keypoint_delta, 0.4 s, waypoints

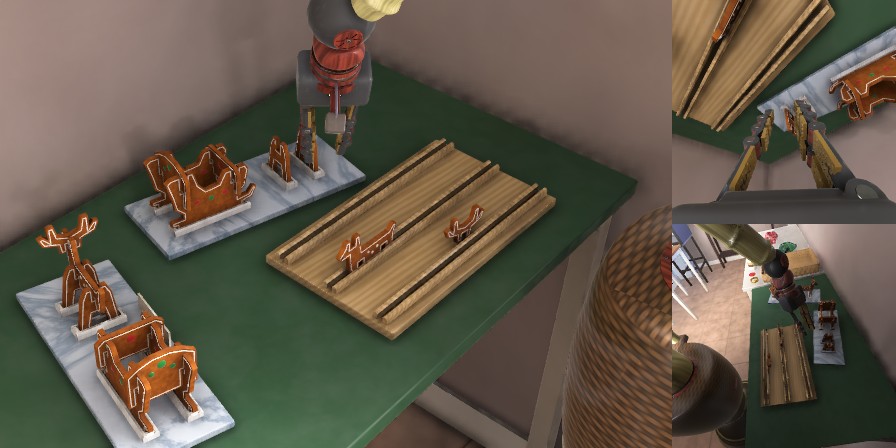R 19 866 1259, -4 92 39, -100 -1 -8, 31. Camera 997, 2 63 78, 100 -4 0

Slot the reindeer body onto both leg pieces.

R499504419539499472545500518
